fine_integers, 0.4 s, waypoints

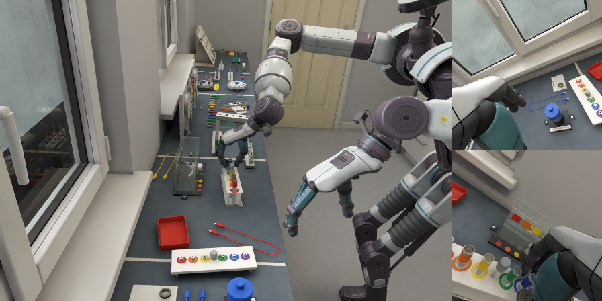R 721 107 90, 5 -4 -100, 100 3 4, 21, tips 21 38 153, 34 79 154, 9 79 154. L 489 674 308, 0 0 -100, -90 -44 0, 119, tips 22 14 152, 30 -130 154, 6 -130 154. Base. Camera 643 1279 777, 8 -88 -48, -99 -11 4
72121,10741,8964,21415,22113,-8,2088,2078,3784,15275,3396,7931,15370,876,7894,15401,48936,67401,30783,-26621,16647,14,11900,2153,1358,15193,2991,-12961,15359,581,-13013,15447,0,0,0

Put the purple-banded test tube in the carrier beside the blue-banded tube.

72112,10751,10956,21315,22211,-2,2699,2164,3365,15310,3398,8253,15460,878,8260,15445,48930,67403,30786,-26620,16646,15,11900,2153,1358,15193,2991,-12959,15360,581,-13013,15448,-5,14,0
